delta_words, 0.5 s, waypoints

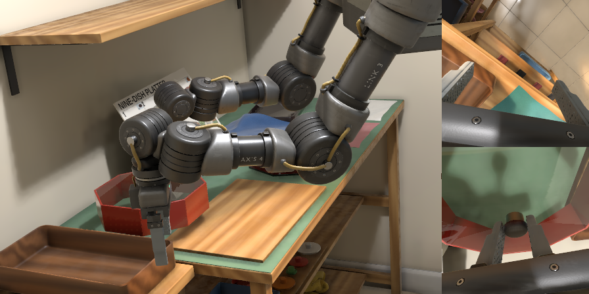R -228 567 1533, -40 91 14, -31 0 -95, 31. L -159 539 1118, 0 100 0, 2 0 -100, 110. Base. Camera 695, -3 31 95, 99 10 0

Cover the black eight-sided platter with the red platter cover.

R right 78 up 12 away 2 cw 2 close 31 L right 0 tipaway 0 B500500500
